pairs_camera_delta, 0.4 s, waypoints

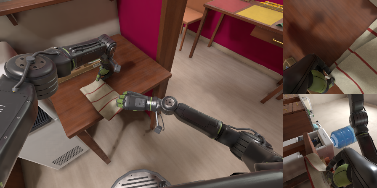R -99 46 607, -70 0 72, -71 -17 -69, 0, tips 12 40 123, 18 53 124, 6 44 71, -10 41 62, -22 39 56. L -223 -77 704, -71 58 39, -46 3 -89, 0, tips 15 -39 123, 16 -55 124, 6 -42 69, -10 -41 62, -21 -40 56. Base. Head -8 52. Camera 535, 0 -61 -79

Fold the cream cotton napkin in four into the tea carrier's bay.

R: position x=+21 y=-6 z=-5 rotation rx=-1.1 ry=-0.6 rz=+1.7 grip=+11 thumb thumb_x=+4 thumb_y=-11 thumb_z=+2 index index_x=-4 index_y=+12 index_z=+2 middle middle_x=+0 middle_y=+0 middle_z=+3 ring ring_x=+0 ring_y=+0 ring_z=+4 little little_x=+0 little_y=+0 little_z=+2 | L: position x=+12 y=-19 z=-1 grip=+10 thumb thumb_x=+1 thumb_y=+9 thumb_z=+1 index index_x=-2 index_y=-10 index_z=+1 middle middle_x=+0 middle_y=-1 middle_z=+3 ring ring_x=+0 ring_y=+1 ring_z=+4 little little_x=+0 little_y=+1 little_z=+3 | base forward=+0 left=+0 turn_left=+0.0 | head pan=-0.1 tilt=-0.1
